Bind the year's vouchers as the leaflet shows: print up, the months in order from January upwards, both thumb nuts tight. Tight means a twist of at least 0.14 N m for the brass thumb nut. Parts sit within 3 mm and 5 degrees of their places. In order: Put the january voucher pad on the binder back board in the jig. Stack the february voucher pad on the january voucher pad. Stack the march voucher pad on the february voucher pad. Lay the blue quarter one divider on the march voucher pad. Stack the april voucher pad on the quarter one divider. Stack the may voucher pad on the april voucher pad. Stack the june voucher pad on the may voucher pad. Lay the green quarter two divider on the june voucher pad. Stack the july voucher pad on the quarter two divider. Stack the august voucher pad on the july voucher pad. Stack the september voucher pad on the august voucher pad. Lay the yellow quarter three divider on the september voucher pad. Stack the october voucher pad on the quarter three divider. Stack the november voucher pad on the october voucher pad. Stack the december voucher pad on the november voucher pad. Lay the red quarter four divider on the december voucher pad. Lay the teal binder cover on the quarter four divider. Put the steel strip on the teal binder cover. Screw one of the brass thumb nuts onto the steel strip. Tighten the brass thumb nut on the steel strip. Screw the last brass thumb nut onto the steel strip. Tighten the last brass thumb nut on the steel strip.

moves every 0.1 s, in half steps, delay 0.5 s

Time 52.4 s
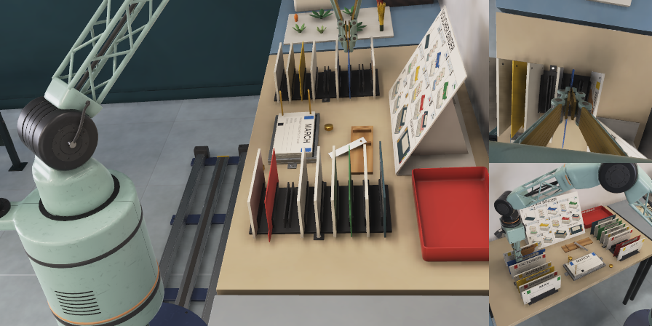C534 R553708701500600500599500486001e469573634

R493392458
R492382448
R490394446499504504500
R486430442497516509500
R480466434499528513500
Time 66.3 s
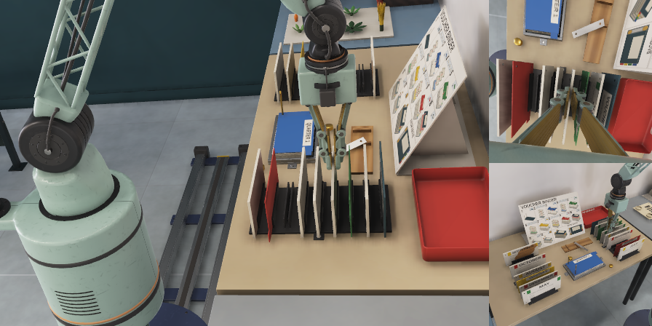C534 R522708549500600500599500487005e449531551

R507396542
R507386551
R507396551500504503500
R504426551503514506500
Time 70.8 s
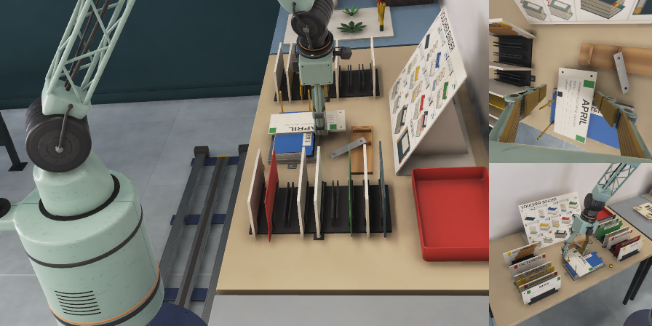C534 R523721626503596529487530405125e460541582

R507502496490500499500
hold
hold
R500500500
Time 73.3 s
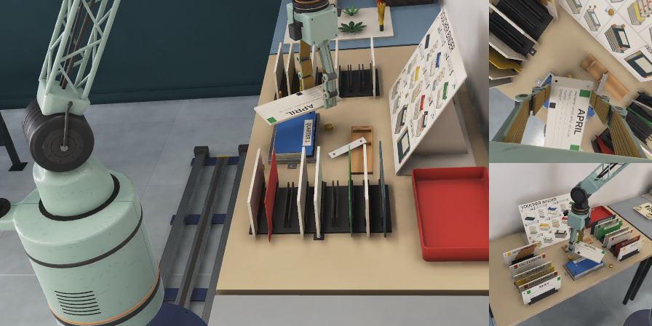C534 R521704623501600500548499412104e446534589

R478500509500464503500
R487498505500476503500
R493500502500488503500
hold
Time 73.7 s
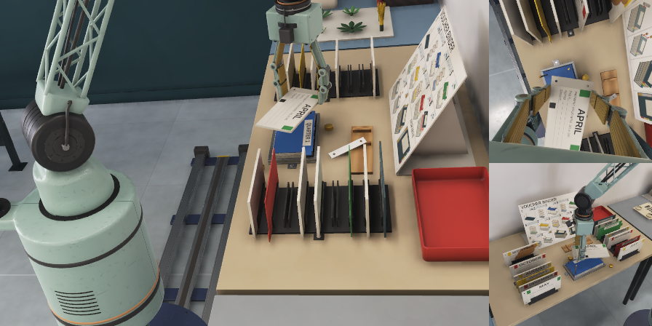C534 R510705626501600500589499455104e441531591

R500500500500500500500
hold
hold
hold
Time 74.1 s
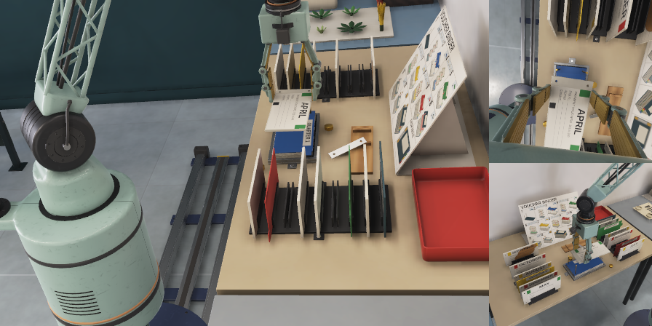C534 R505705628500600500599500484104e438530592

hold
R502500516
R505500530500498500500
R507500537497496500500
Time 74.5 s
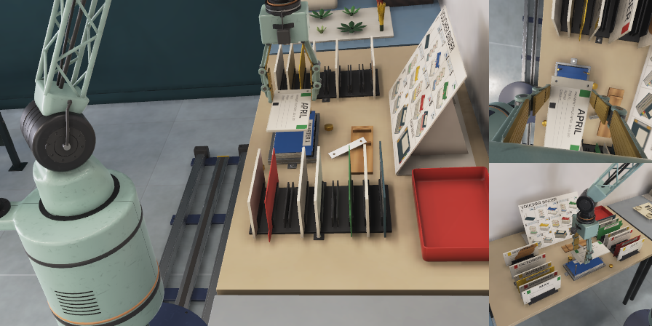C534 R504705628500600500599500486104e438530592

R506500534
R502508521
R502518507503500500500
R500528500
R501538499
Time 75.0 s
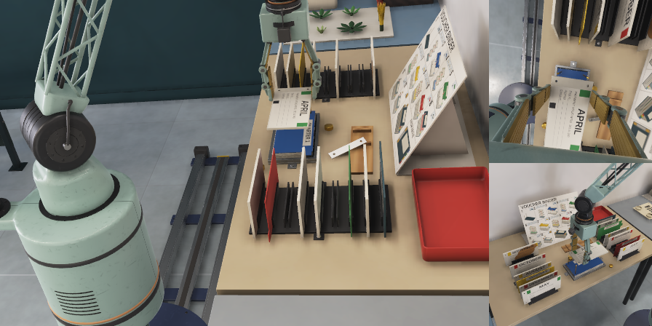C534 R505705632500600500599500487104e439531593

R500558500
R500576500
R500570500
R500548500
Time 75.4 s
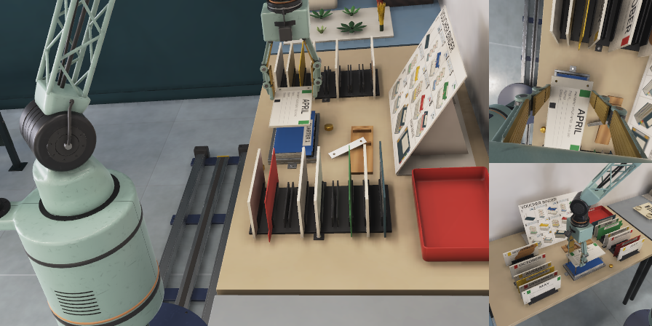C534 R506708636500600499599500488104e440533597

R499522499
hold
hold
hold
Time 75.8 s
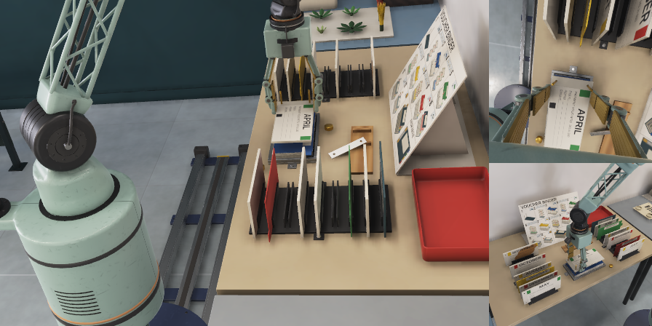C534 R506721636499600500599501488104e447538600

R500478500500500500512
R500460500
R500464500
hold
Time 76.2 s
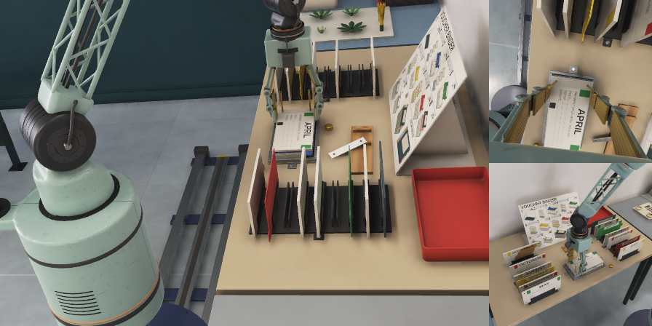C534 R506725635500600500599500488104e451541603

hold
hold
hold
hold
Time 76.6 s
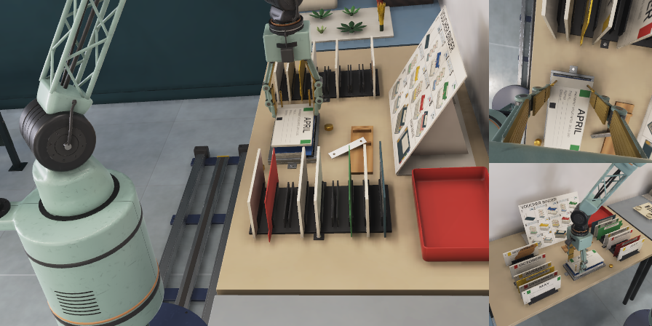C534 R505720635500600501599500488104e449539601

hold
R496476496500500500460
R491448492500500500460
R487416490500502500460
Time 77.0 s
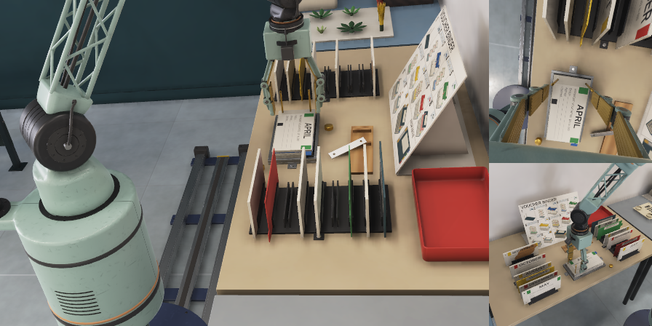C534 R506720635500600500599500488116e448538601

R486404498499502501460
R484416529499502501460
R485444565499502501460
R487478604499500501460
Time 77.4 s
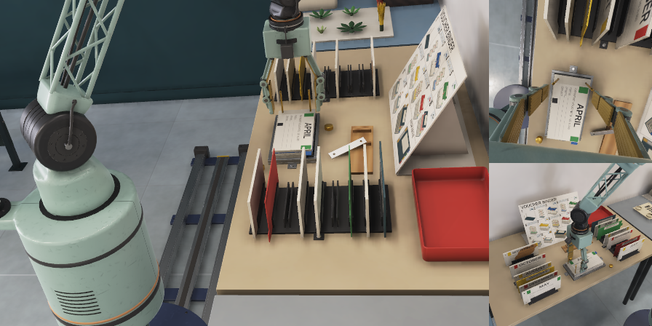C534 R505717635500600500599500488116e447537600

R487492623499500501467
R488500635
R488502638
R488502635
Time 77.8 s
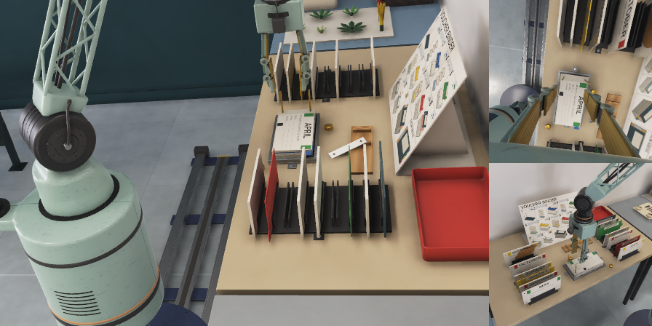C534 R502699638501600501599499486064e434529594

R489504633
R493514626
R499526617
R504540606
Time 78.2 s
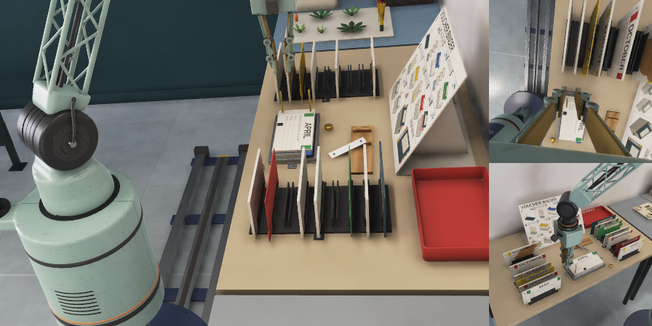C534 R499697663500600498599499486024e432532605

R509546595
R509544575
R507534554
R504518528
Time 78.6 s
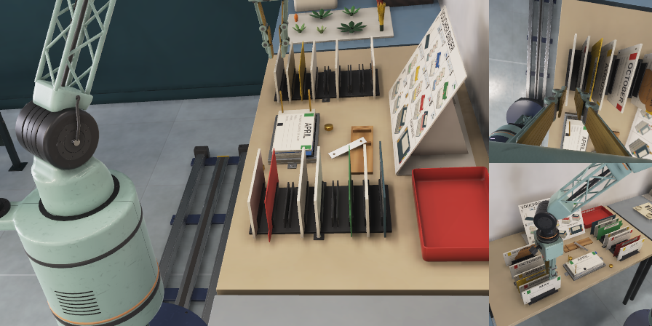C534 R498698689500600498599499486024e434539621

R503508511
hold
hold
R500500500503500500476
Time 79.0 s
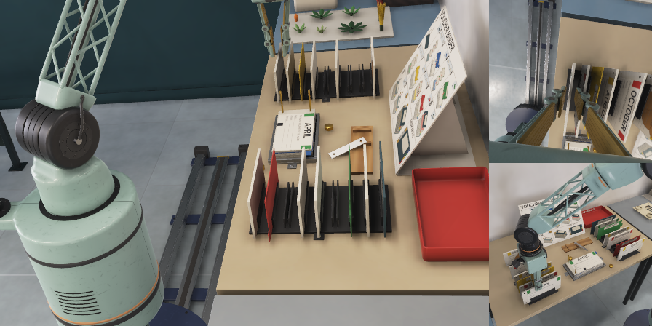C534 R499707706500600498599500486024e438550635

hold
R500500500500500500500
hold
hold
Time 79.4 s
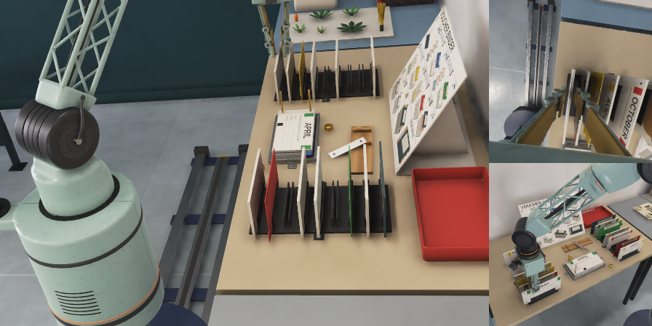C534 R499708709500600499599500486024e439552637

hold
R500486497
R500462494
R502430483500500503500
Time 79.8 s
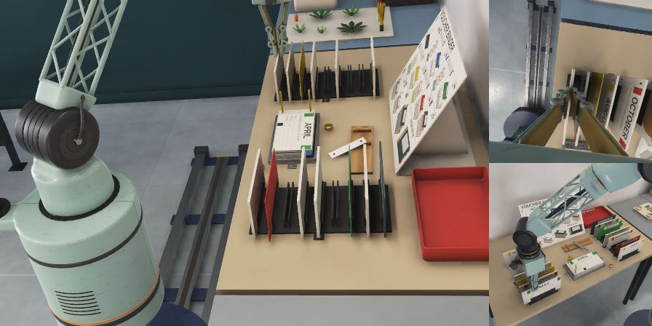C534 R499708709500600500599500486005e439551637

R505404466500500506500
R514390450500500514500
R527388443502500521500
R535412443502506527500
R530444440502516524500
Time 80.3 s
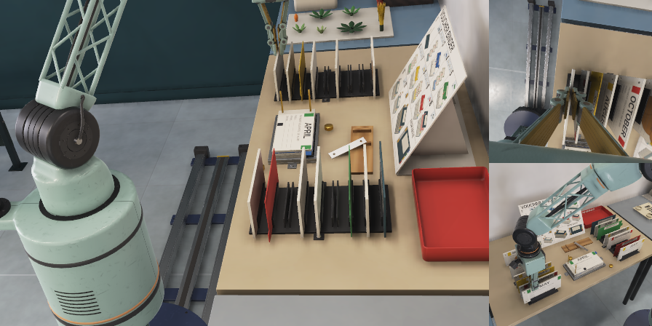C534 R499705708500600500599500486005e438550635

R524474426502532518500
R522494402503550514500
R526504383505564513500
R525506372506572514500
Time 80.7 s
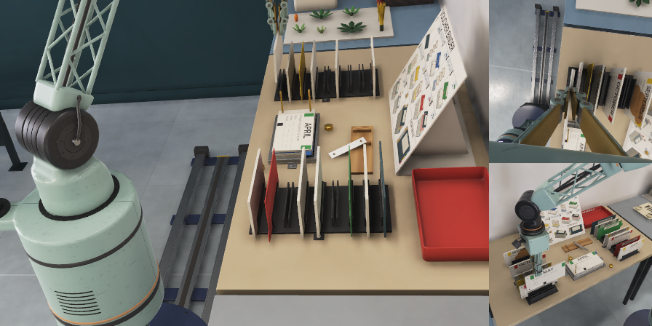C534 R502684699494600502599506486005e436542624

R527506368506574514500
R528506366507574513500
R528506366509574511500
R527506368510574507500
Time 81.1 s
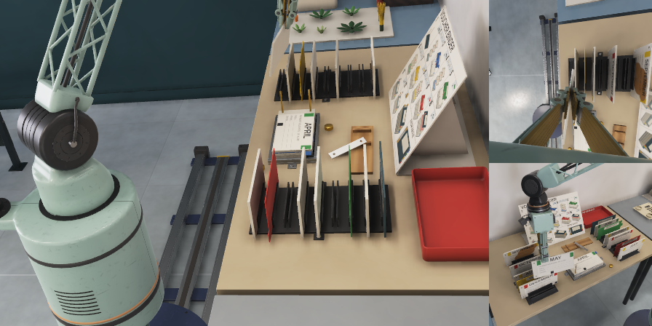C534 R507677684481598508592520466005e442539612

R525506369509572505500
R525506369510572504500
R524514385511564503500
R519530410513550501500
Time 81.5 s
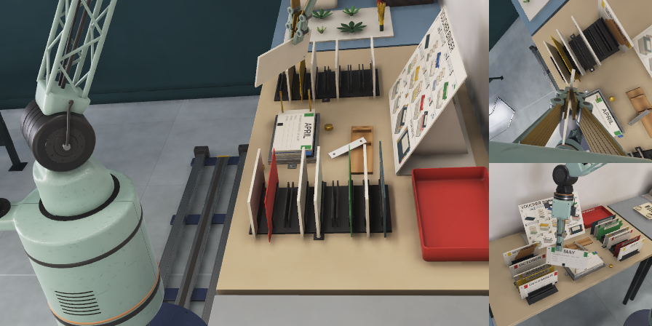C534 R513679658480595526559533427005e443532591

R513556446514534500500
R507582479520518500500
R506594500523506497500
R504584507520502497500
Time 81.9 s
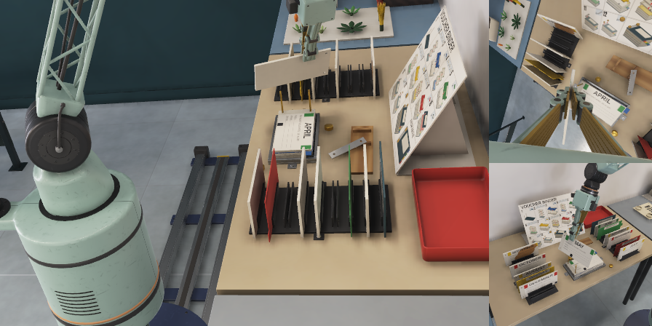C534 R519680631494590543513544411005e438526572

R500564511514500497500
R500548514
R502534513
hold
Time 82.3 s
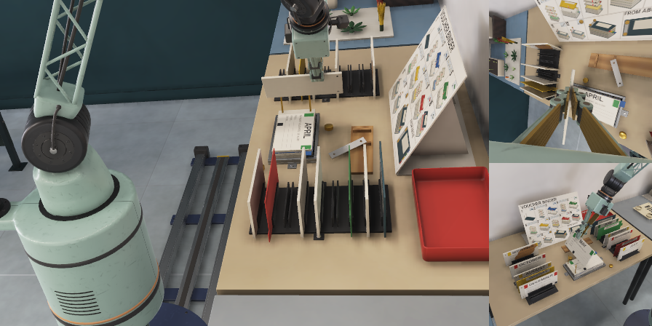C534 R521690618507583555489556418005e443528563

R499504501500500500500
R500500500
hold
hold
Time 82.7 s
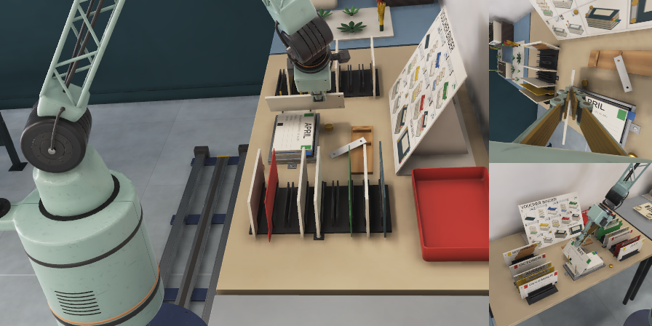C534 R522705620509576564489565424005e458536561

R500498500500500500540
R499500499500500500540
R500500500497500500540
R502502504496500502540
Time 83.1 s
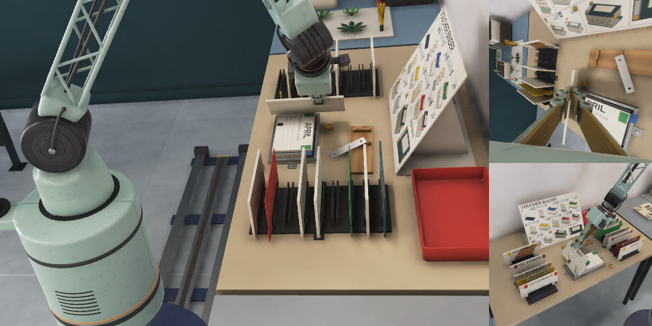C534 R522707620509577564489564424005e460538562

R500508508490500502540
R500518508483500503540
R500528511475500503540
R502536513468500505540
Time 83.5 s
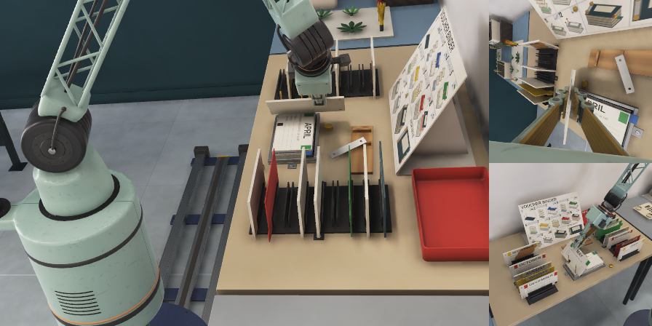C534 R522707620509577564489564424016e460538562

R502540518465500505538
R503542523463500504500
R503538520466500504500
R507528513468500502500
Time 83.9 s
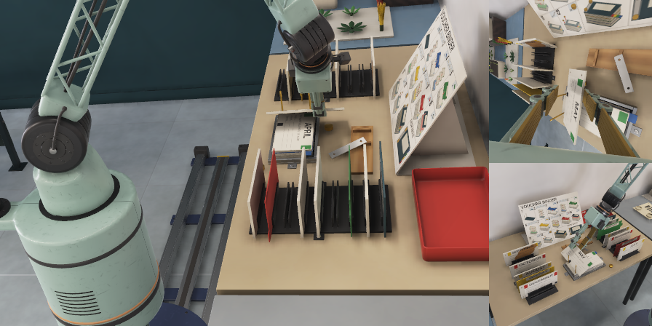C534 R522709621508581559489559420074e459537565

R510520501470498502500
R510516498470498502500
R515518495469498504500
R520518497466498504500
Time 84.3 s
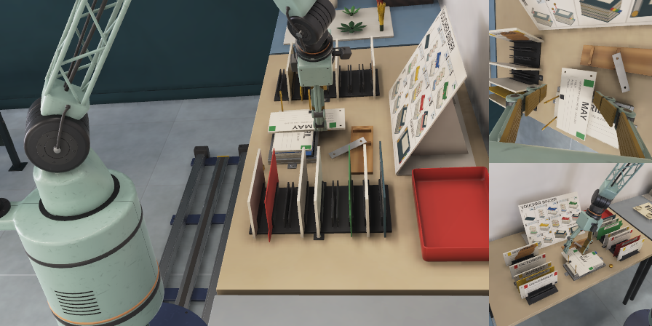C534 R523717625504592539487540409126e459539576

R521516495472498501500
R515510495479498499500
hold
hold
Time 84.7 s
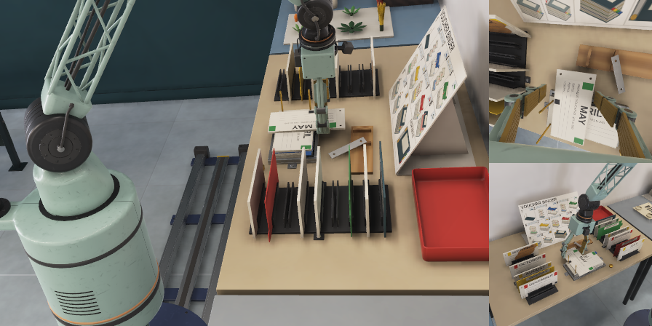C534 R525722626502598520487520403126e460541586

hold
hold
hold
hold
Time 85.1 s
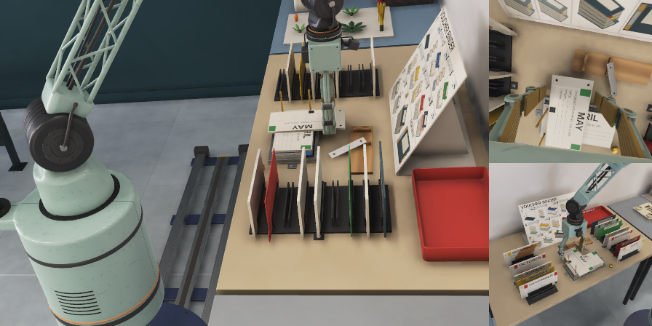C534 R528724625500600502489502401126e463546595

R500500500500500500466
hold
hold
hold
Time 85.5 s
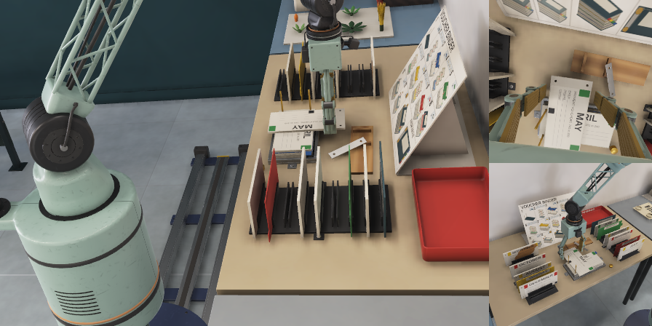C534 R529724625500600500489500401126e463546596

hold
hold
R500494500
R498472496500496500500
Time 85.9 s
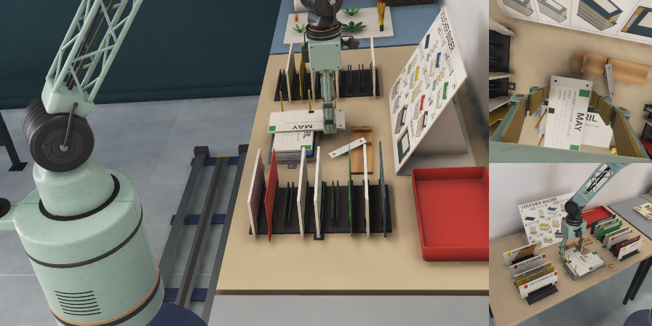C534 R529724625500600500489500401106e463546596

R497444492500488500500
R494412483499476501500
R490406482500462503500
R479430491500446503500
R468464502499434501500
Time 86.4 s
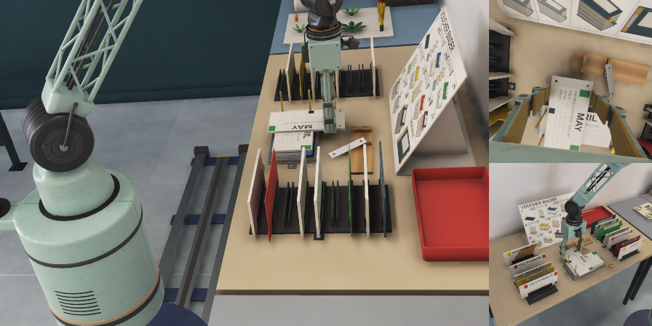C534 R529724625500600500489500401104e462546595

R455490512499424501500
R449498515499418501500
R448504517500416503500
R449502515500418503500
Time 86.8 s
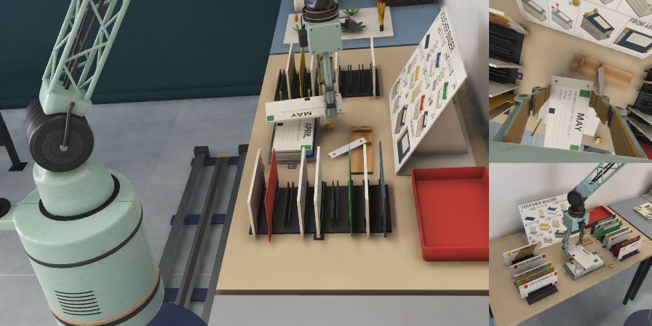C534 R527709622501600500505500400104e453538590

R451500517500418503500
R452502515500424503500
R464502512500438503500
R472502509500456503500
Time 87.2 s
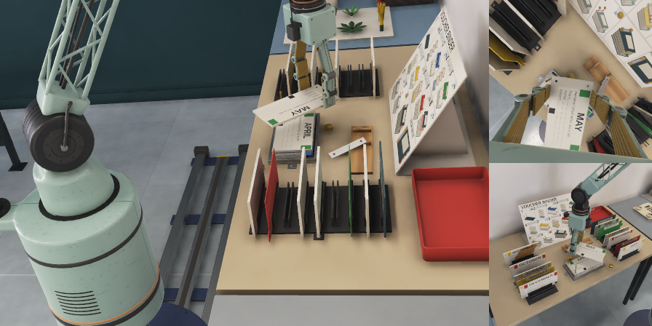C534 R519705624501600500555499417104e445533590

R483500506500472503500
R490500504500484503500
R496498502500492500500
R500498500500498500500
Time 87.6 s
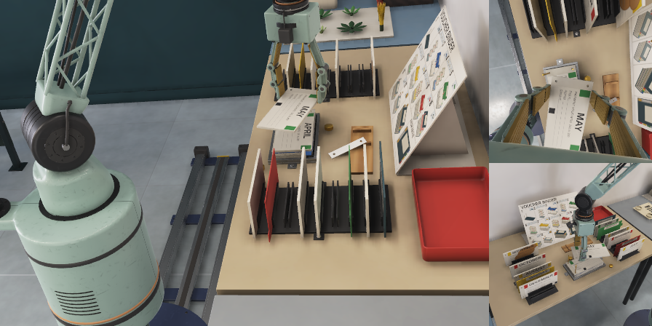C534 R509705627501600500592499462104e440531591

hold
R500500500
hold
R500500500
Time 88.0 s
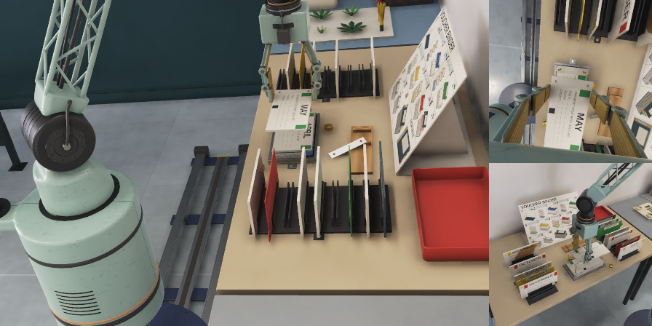C534 R505705629500600500599500485104e438530592

hold
hold
hold
R503500514500498500500
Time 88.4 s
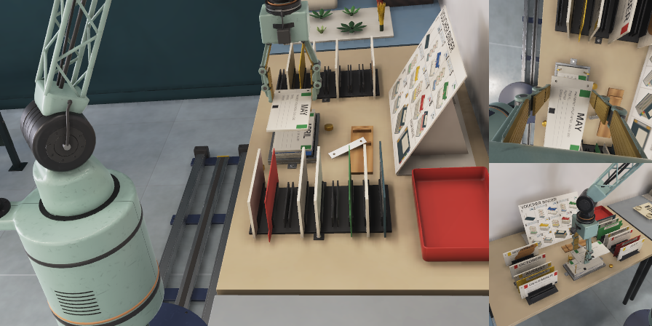C534 R505705629500600500599500486104e438530592

R504500528
R505500535497498500500
R505500532
R503508520500498500500
R502518507
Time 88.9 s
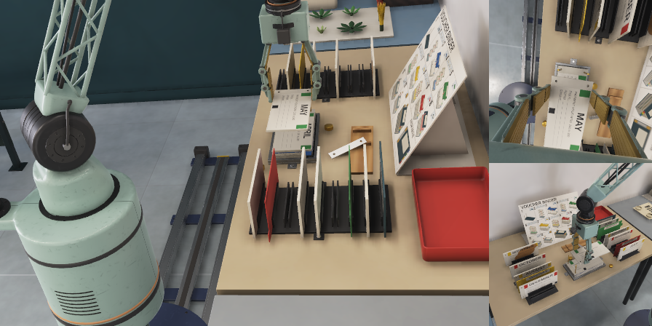C534 R505705629500600500599500486104e438530592

R500526500
R501534499
R500552500
R500570500
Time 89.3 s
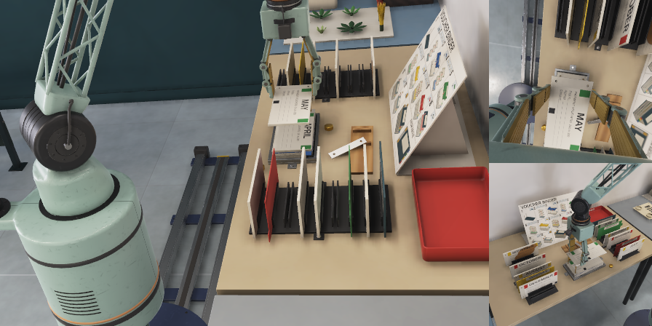C534 R506706635500600499599500487104e439532596

R500566500
R500546500501500499500
R499520499
hold
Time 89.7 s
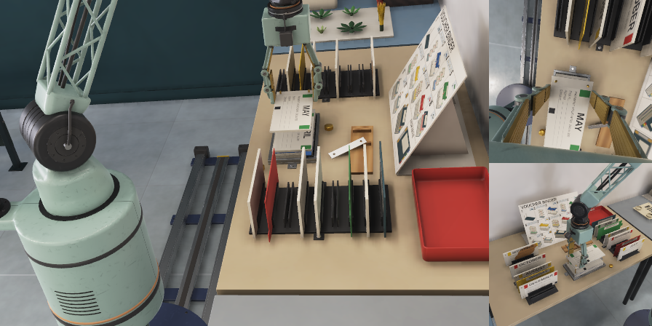C534 R506712636500600500599500488104e442534598

hold
hold
R500480500499500501512
R500462500
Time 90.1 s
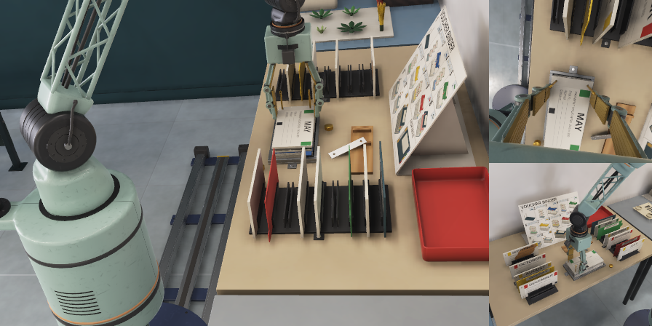C534 R506724636500600500599500488104e450540602

R500464500
hold
R501500501500500500500
hold
